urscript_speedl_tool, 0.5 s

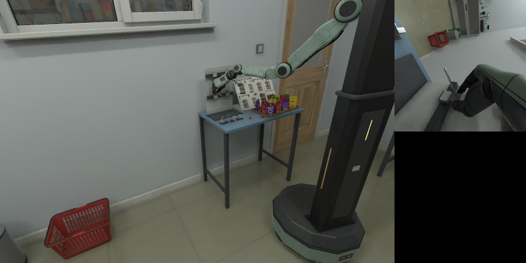R 125 408 1633, -30 71 64, -91 0 -42, 7, tips 20 38 149, 22 74 150, 8 54 75, -14 52 67. Base. Camera 622, -3 43 90, 100 8 0

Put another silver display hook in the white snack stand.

speedl(in_tool([0.017, 0.000, 0.017, 0.00, 0.00, 0.00]), a=5)
rq_move(255)
set_thumb([0.000, 0.000, 0.000])
set_index([0.000, 0.000, 0.000])
set_middle([0.000, 0.000, 0.000])
set_ring([0.000, 0.000, 0.000])
set_base([0.000, 0.000, 0.000])
